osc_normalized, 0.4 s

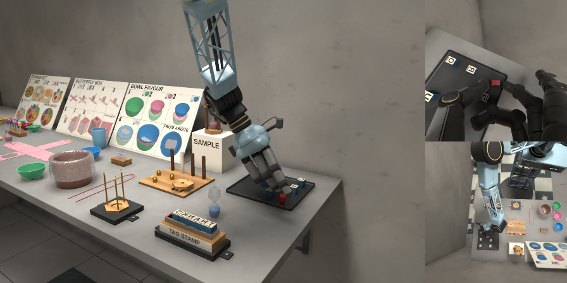R 778 -314 65, 26 -51 -82, -85 -52 5, 28, tips 0 -27 176, 30 91 178, 0 24 178, -30 -25 119. Base. Camera 88 -767 423, 67 69 -29, 71 -70 -1

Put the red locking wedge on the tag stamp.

[0.025, -0.048, -0.158, 0.000, 0.000, 0.000, 0.63, 0.000, 0.000, 0.000, 0.000, 0.000, 0.000, 0.000, 0.000, 0.000, 0.000, 0.000, 0.000, 0.000, 0.000, 0.000]
